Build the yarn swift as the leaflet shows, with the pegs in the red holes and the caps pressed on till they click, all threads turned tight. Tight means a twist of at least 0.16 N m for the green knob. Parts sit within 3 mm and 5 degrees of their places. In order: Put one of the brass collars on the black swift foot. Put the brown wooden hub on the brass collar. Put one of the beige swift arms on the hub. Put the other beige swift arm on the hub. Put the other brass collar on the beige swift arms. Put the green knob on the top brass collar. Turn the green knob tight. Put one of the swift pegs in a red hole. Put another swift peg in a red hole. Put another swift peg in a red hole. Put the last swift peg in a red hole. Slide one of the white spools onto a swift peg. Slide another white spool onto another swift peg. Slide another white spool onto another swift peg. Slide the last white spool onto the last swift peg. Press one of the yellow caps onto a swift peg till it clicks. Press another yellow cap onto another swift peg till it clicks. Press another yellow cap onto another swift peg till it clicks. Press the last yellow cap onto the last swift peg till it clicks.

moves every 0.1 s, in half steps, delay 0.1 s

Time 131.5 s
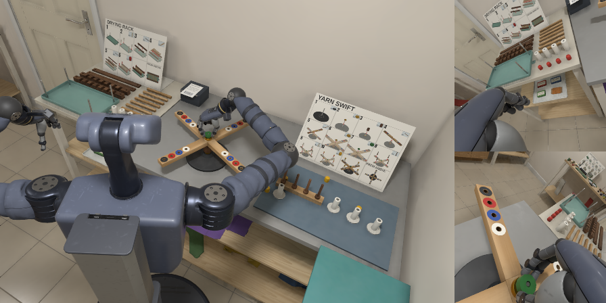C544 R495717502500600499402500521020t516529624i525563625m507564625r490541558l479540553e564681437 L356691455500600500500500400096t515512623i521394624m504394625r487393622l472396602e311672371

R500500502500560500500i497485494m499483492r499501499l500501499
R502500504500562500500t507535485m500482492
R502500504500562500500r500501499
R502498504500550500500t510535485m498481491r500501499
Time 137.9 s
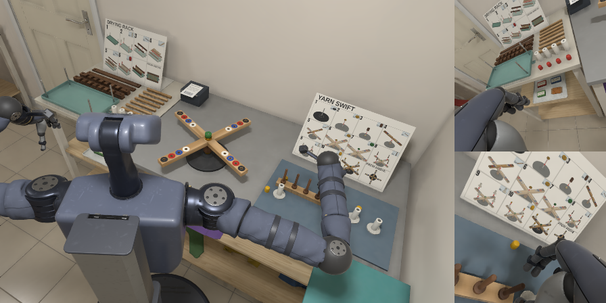C544 R609721445500600500568500573038t515521625i524573626m506573625r490540566l479539559e582679346 L356691455500600500500500400096t515512623i521394624m504394625r487393622l472396602e311672370

R500556502
R500562500t500505500i500494500m500496500e500506502
R500560500i500493500m500495500
R500550500t500505500i500493500m500495500
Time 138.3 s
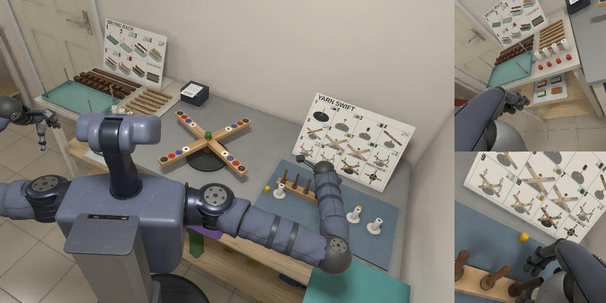C544 R609734445500600500568500573033t515523625i524570626m506571625r490540566l479539559e582679347 L356691455500600500500500400096t515512623i521394624m504394625r487393622l472396602e311672371

R500536500t500505500i500493500m500495500
R500522498t500504500i500493500m500495500
R500510500t500505500i500493500m500495500
R500504500t500505500i500493500m500495500
